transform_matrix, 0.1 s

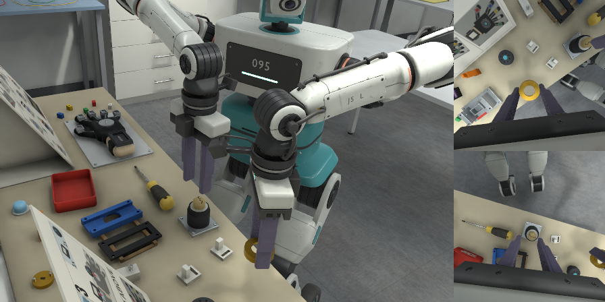R 437 26 114, -1 -1 -100, 28 96 -1, 44. L 521 224 104, 0 0 -100, -80 -60 0, 53. Base. Camera 1018 432 616, -74 -43 -52, -54 84 7
right matrix: -0.960 0.280 -0.008 0.437 0.280 0.960 -0.007 0.026 0.005 -0.009 -1.000 0.114; gripper: 0.044
left matrix: 0.598 -0.801 -0.002 0.521 -0.801 -0.598 0.001 0.224 -0.002 0.001 -1.000 0.104; gripper: 0.053
base: 0.000 0.000 0.000

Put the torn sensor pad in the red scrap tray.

right matrix: -0.960 0.279 -0.002 0.439 0.279 0.960 0.000 0.035 0.002 -0.001 -1.000 0.101
left matrix: 0.599 -0.801 0.001 0.529 -0.801 -0.599 0.005 0.240 -0.003 -0.004 -1.000 0.105; gripper: 0.043
